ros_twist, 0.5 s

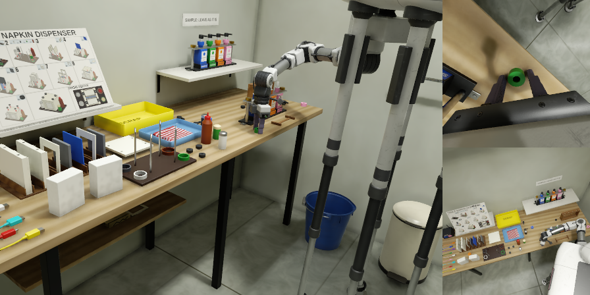R 419 338 15, 0 0 -100, -100 4 0, 45. Base. Camera -1062 1085 581, 86 -34 -38, -33 -94 8

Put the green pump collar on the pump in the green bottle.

twist: {linear: {x: 0.000, y: 0.000, z: 0.033}, angular: {x: 0.00, y: 0.00, z: 0.00}}
gripper: {position: 0.001}
cmd_vel: {linear: {x: 0.000, y: 0.000}, angular: {z: 0.000}}
